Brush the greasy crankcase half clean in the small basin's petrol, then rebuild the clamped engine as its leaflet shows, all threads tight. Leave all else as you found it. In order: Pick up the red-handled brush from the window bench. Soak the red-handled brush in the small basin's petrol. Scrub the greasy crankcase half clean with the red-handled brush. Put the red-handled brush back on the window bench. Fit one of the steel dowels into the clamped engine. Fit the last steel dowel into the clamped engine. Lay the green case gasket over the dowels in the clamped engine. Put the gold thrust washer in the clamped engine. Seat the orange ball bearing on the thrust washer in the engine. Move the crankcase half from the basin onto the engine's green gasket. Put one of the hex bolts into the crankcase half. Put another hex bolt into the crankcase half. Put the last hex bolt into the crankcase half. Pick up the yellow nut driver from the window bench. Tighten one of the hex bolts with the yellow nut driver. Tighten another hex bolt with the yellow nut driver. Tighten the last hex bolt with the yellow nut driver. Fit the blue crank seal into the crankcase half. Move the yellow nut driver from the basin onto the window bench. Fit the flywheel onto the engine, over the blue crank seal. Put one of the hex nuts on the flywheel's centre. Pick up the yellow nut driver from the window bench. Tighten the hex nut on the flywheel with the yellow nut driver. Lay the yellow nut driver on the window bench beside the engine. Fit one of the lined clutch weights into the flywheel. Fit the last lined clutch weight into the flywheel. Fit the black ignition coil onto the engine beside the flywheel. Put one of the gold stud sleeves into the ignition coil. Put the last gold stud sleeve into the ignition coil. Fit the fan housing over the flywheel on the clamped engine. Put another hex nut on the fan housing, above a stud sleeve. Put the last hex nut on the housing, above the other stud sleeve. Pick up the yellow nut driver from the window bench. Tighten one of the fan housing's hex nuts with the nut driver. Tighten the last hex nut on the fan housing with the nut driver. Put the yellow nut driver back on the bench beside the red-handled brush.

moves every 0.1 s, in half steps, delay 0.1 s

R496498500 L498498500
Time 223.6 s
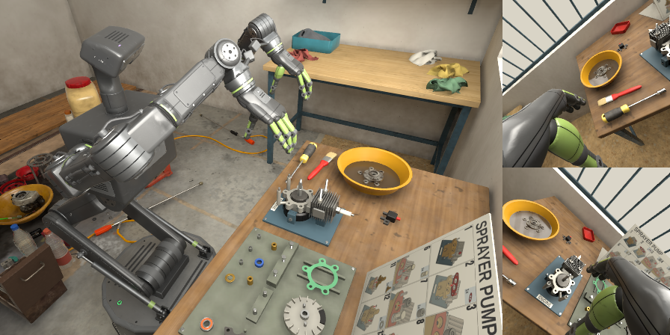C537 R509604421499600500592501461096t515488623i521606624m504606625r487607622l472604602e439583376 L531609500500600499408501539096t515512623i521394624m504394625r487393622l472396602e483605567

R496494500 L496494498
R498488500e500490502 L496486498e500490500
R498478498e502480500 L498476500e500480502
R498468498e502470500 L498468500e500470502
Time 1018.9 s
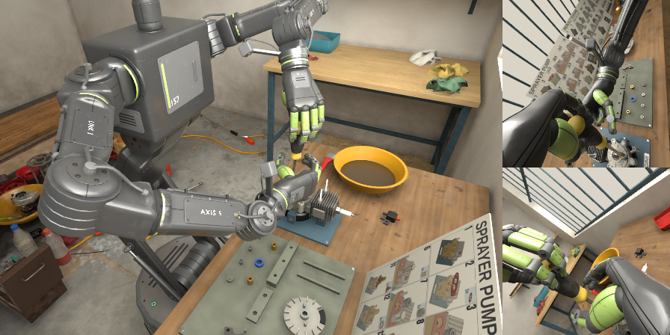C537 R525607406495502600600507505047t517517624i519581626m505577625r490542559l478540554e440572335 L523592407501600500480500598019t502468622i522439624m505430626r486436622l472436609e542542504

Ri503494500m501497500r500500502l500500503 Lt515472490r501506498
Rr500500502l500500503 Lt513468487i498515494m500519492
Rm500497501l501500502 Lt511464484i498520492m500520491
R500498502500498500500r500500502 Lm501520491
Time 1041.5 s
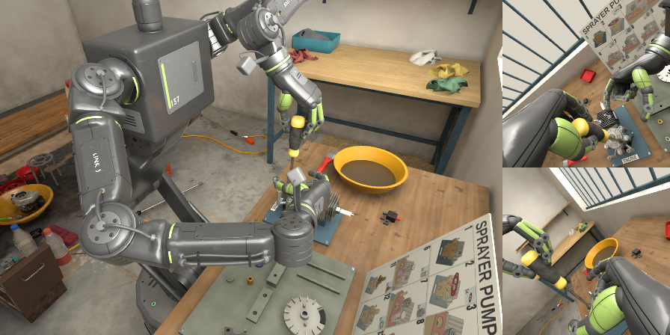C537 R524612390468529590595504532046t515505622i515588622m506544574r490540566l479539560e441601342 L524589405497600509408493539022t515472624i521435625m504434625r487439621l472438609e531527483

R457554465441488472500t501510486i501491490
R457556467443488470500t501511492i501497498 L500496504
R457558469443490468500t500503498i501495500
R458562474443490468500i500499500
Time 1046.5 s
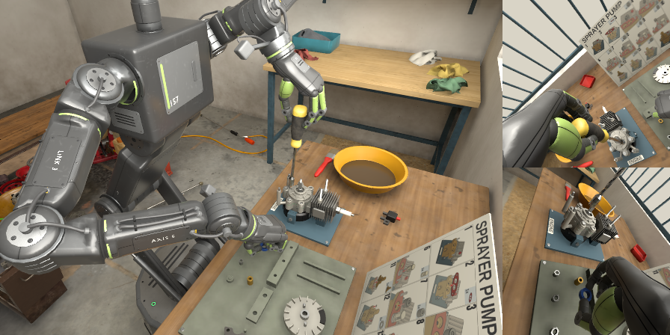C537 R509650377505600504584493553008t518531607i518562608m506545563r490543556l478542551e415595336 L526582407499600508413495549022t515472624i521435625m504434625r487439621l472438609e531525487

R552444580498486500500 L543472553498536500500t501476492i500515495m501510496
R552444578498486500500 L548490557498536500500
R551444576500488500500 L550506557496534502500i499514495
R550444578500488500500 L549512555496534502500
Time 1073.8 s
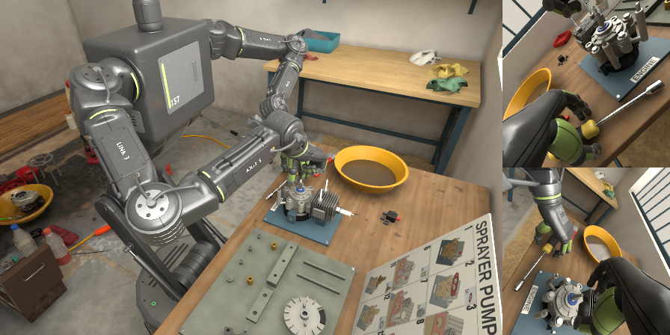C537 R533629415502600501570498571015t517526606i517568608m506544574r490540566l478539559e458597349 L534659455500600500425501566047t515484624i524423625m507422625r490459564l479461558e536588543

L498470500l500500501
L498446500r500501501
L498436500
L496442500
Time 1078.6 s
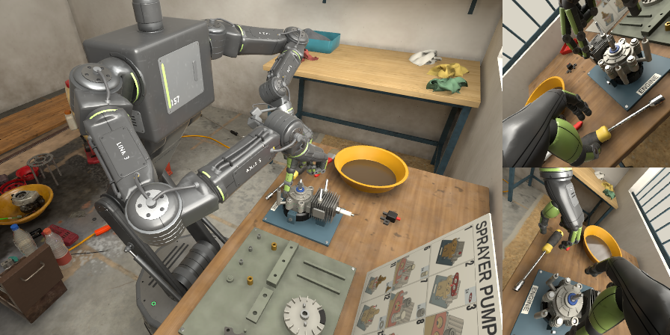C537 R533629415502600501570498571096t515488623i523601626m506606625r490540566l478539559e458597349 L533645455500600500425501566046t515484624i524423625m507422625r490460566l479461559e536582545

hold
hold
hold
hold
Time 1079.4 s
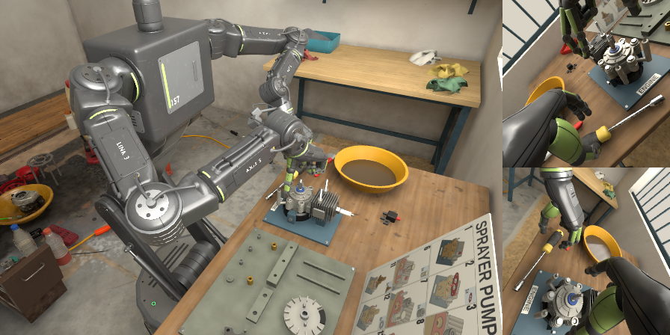C537 R533629415502600501570498571096t515488623i523602626m506606625r490540566l478539559e458597349 L533645455500600500425501566046t515484624i524423625m507422625r490460566l479461559e536582545

hold
R498472484500522500500t500502501i501503499m500498500
R496448465500546500500
R492456437500560498500
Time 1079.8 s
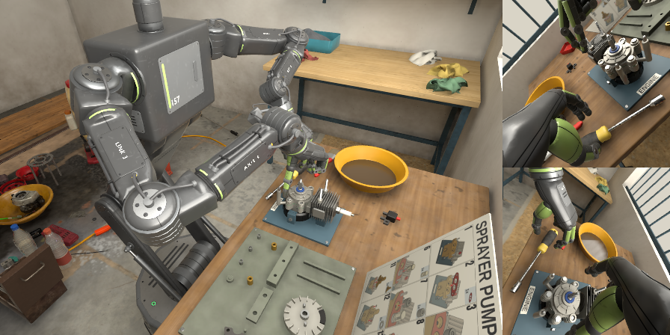C537 R533625413502600501578498562096t515488623i524602626m506605625r490540566l478539559e458596348 L533645455500600500425501566046t515484624i524423625m507422625r490460566l479461559e536582545

R489478412500566500500i500502499
R488494400500570500500
R488506398500570500500
R490516400500570500500
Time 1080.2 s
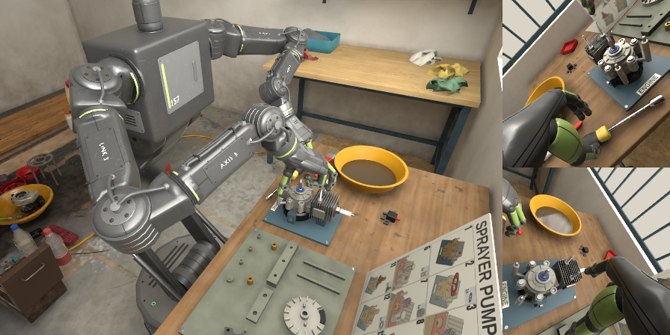C537 R531622393502600501599498516096t515490624i524600626m506604625r490540566l478539559e449593342 L533645455500600500425501566046t515484624i524423625m507422625r490460566l479461559e536582545

R490520402498570500500
R490522402498570500500e475502491
R490522402500570500500
R490526402500570500500
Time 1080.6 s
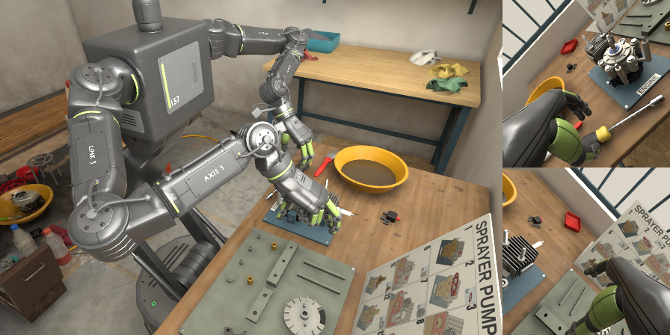C537 R529627371502600501593499463096t515490624i523600626m506604625r490540566l478539559e441594340 L533645455500600500425501566046t515484624i524423625m507422625r490460566l479461559e536582545

R490526404498570500500
R489528406498570500500
R491536411500570500500
R492548419500570500500e521516514
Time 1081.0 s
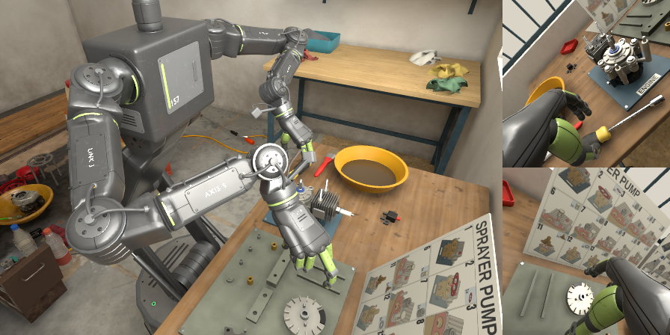C537 R527633349502600501561500421096t515490624i523600626m506604625r490540566l478539559e439597340 L533645455501600500425501566046t515484624i524423625m507422625r490460566l479461559e536582545

R493560429498566502500e526520519
R495564455498550502500e526524521
R498558484498532500500
R498534498498516500500
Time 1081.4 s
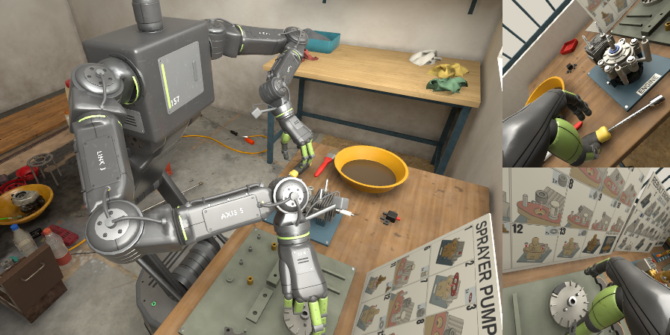C537 R526647336501600501522501402096t515490624i523600626m506604625r490540566l478539559e444601343 L533645455500600500425500566046t515484624i524423625m507422625r490460566l479461559e536582545

R498510502500504500500
hold
hold
hold
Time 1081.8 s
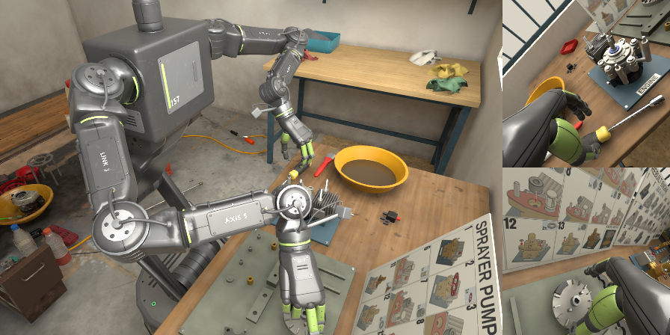C537 R526650336501600501517501402096t515490624i523600626m506604625r490540566l478539559e445603345 L533645455501600500425501566046t515484624i524423625m507422625r490460566l479461559e536582545

hold
hold
R500510504500514500500
R499524506500528500500
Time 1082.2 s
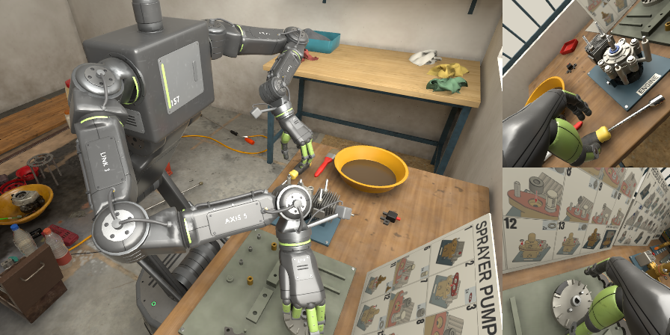C537 R526650336501600501516501401096t515490624i523600626m506604625r490540566l478539559e445603345 L533645455501600500425501566046t515484624i524423625m507422625r490460566l479461559e536582545

R499530506500526500500
R500528504500518500500
R498516502500510500500
hold
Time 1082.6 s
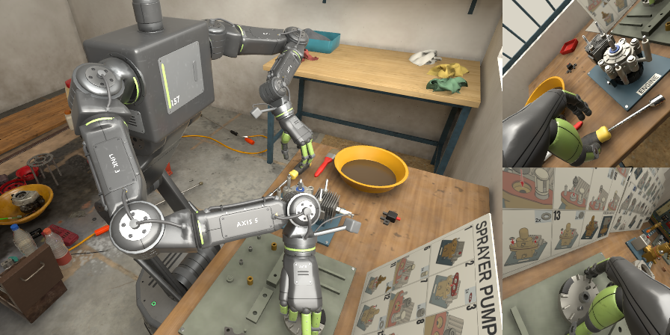C537 R527657337501600501499501400096t515490624i523600626m506604625r490540566l478539559e449607349 L533645455500600500425501566046t515484624i524423625m507422625r490460566l479461559e536582545

hold
hold
Rt500504501i500500499m500495500
Ri500500499
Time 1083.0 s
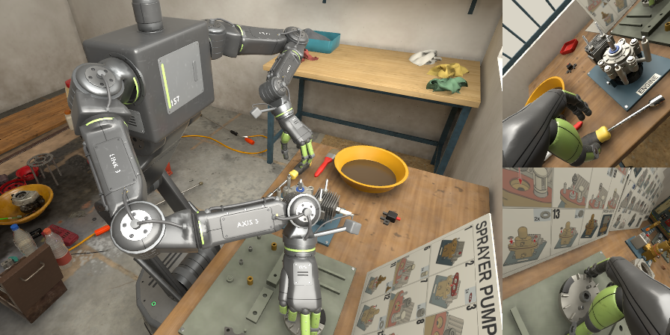C537 R527657337501600501498501400096t515490624i523599626m506604625r490540566l478539559e450607350 L533645455501600500425501566046t515484624i524423625m507422625r490460566l479461559e536582545

Rt500506500i500501499m500495500
Rm500495500
Rt500504500m500495500
Rt500505500i501507498m500495500
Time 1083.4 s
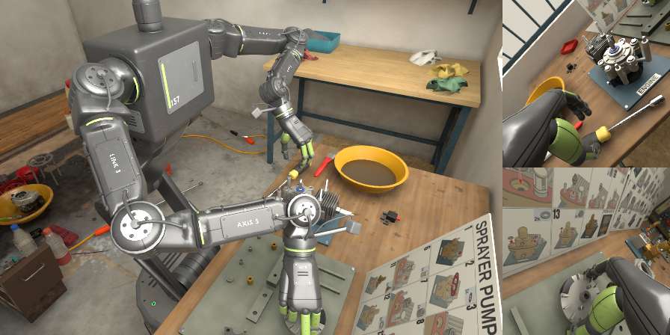C537 R527657337501600501498501400084t515497624i523596627m506597625r490540566l478539559e450607349 L533645455500600500425501566046t515484624i524423625m507422625r490460566l479461559e536582545

Rt500506500i501508498m500495500
Rt499500500m500495500
Rt500510501i500499500m500494500r500501499
Rt500522501i499491502m500489500r500500497l501500498
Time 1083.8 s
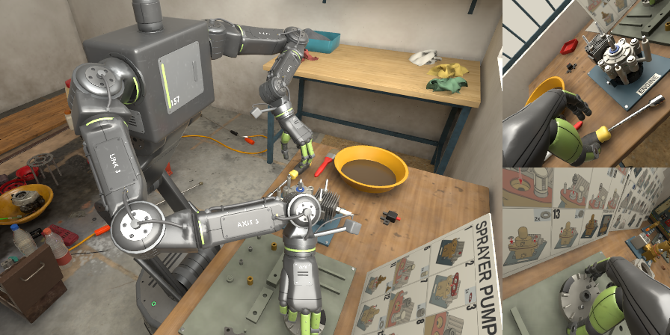C537 R527657337501600501498501400085t515498624i524603625m506593625r490540566l478539559e450607349 L533645455500600500425501566046t515484624i524423625m507422625r490460566l479461559e536582545

Rt501533499i499487503m500486499
Rt501530499i499490502m500484499r500500497l501501497
Rt500529498i499491501m500481498r500500497
Rt500528498r500500497l500500498
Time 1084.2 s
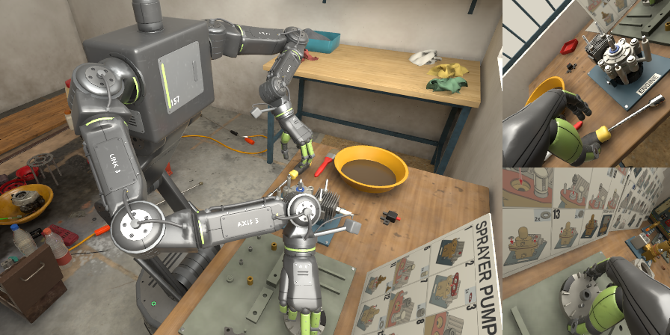C537 R527657337501600501498501400078t516503625i523596627m506595625r490540562l479540556e450607349 L533645455501600500425501566046t515484624i524423625m507422625r490460566l479461559e536582545

Rr500500497l500500498
Rl500500498
Rr500501497l500501498
R498494500
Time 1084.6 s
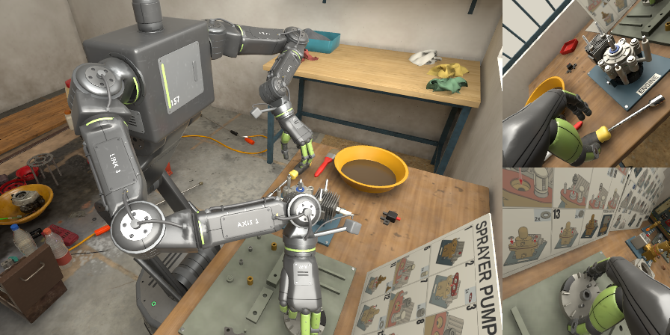C537 R527657337501600501498501400077t516503625i523595627m505595625r490540559l479540554e450607349 L533645455500600500425501566046t515484624i524423625m507422625r490460566l479461559e536582545

R498486500l500501498
R498476500r499501499
R498470502
R498472502
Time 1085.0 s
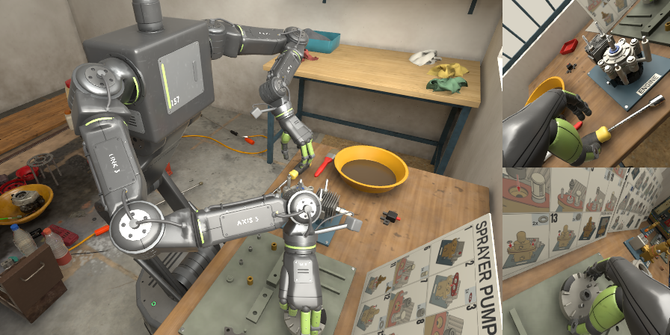C537 R526654337501600501498501400077t516503625i523595627m505595625r490541557l478541552e450606349 L533645455500600500425501566046t515484624i524423625m507422625r490460566l479461559e536582545

Rt499528498i500492502r500502499l500501499
R500494500
hold
hold
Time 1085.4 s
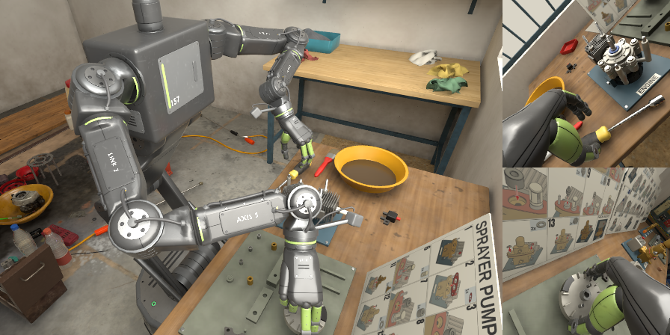C537 R527651337501600501498501400078t515503625i524596627m505595625r490543556l478542551e450605348 L533645455501600500425501566046t515484624i524423625m507422625r490460566l479461559e536582545

R499470510500474498500 L518482504500512500500
R500444522500448498500e465472468 L535464510500524500500e486456537
R498438536500436500500e461466466 L545454513498530500500e482450540
R501446550500430500500 L549452511498532500500
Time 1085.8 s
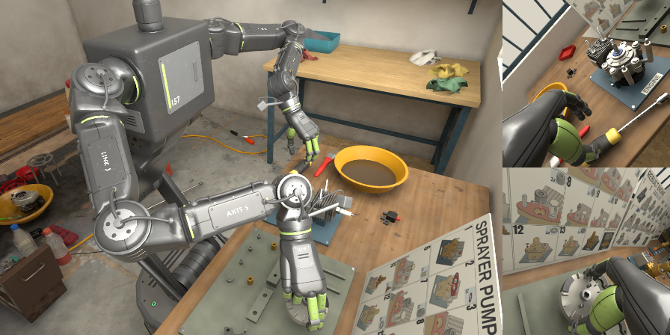C537 R527644340502600501524500403078t515503625i524596627m505595625r490543556l478542551e446602345 L539640456500600500433500574046t515484624i524423625m507422625r490460566l479461559e535577549

R502454561502428500500 L551452511500532500500
R503460565502430500500 L551452511500534500500
R505468569502430500500 L553450511498534500500
R505472571502430498500 L551450511498532498500
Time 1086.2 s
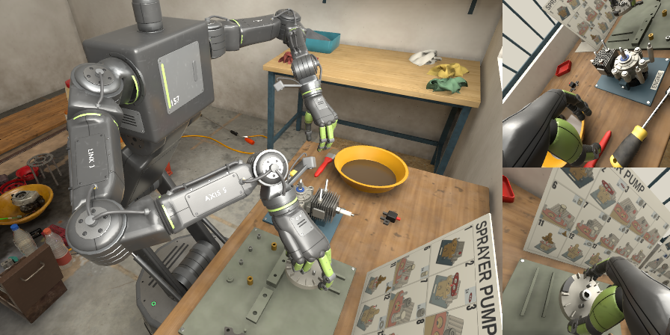C537 R528635354501600501571500429077t515503625i524596627m505595625r490543556l478542551e439597340 L550630459500600500454500589046t515484624i524423625m507422625r490460566l479461559e531569555

R503474573502430498500e489482491 L551450511500532498500
R503476573500430500500e497482492 L549452511500534500500
R505478573500430500500e506488497 L549452511500534500500
R504480575502430500500e510492499 L549452511500534500500
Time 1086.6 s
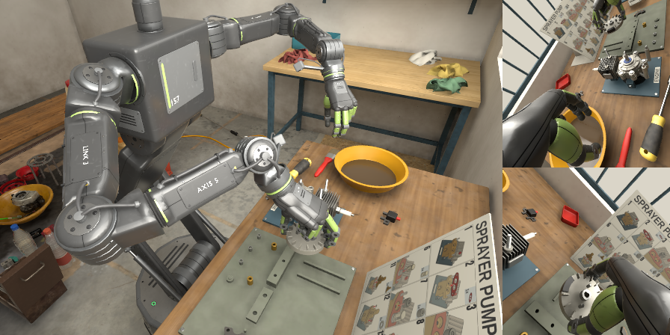C537 R529629370501600501597499476077t515503625i524596627m506595625r490543556l478542551e437594338 L562619461501600499477501597046t515484624i524423625m507422625r490460566l479461559e531565556

R504478575502428500500e518490502 L545456511500530500500
R505480573502428500500 L535462508500526498500
R505480573502430500500 L520476504500516498500
R502478575502430500500
